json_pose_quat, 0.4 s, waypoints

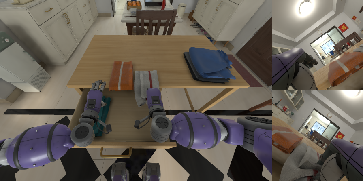R 463 -69 775, 58 0 -81, 81 0 58, 4, tips 16 21 124, 20 39 121, 5 40 121, -13 47 122. L 463 172 792, 74 0 -67, -67 1 -74, 96, tips 15 12 123, 21 -104 125, 4 -106 125, -12 -107 121. Base. Head 0 54. Camera 182 0 1214, 58 0 -81, 0 -100 0
{"right": {"position": [0.463, -0.069, 0.775], "rotation": [0.218, 0.673, 0.673, 0.216], "gripper": 0.004, "thumb": [0.016, 0.021, 0.124], "index": [0.020, 0.039, 0.121], "middle": [0.005, 0.040, 0.121], "ring": [-0.013, 0.047, 0.122]}, "left": {"position": [0.463, 0.172, 0.792], "rotation": [0.288, -0.645, 0.648, -0.286], "gripper": 0.096, "thumb": [0.015, 0.012, 0.123], "index": [0.021, -0.104, 0.125], "middle": [0.004, -0.106, 0.125], "ring": [-0.012, -0.107, 0.121]}, "base": [0.000, 0.000, 0.000], "head": [0.000, 0.951]}

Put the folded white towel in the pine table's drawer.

{"right": {"position": [0.385, -0.069, 0.715], "rotation": [0.051, 0.707, 0.704, 0.045], "gripper": 0.000, "thumb": [0.019, 0.061, 0.108], "index": [0.018, 0.024, 0.111], "middle": [0.006, 0.034, 0.118]}, "left": {"thumb": [0.016, 0.011, 0.123], "index": [0.021, -0.105, 0.124], "ring": [-0.012, -0.107, 0.122]}}
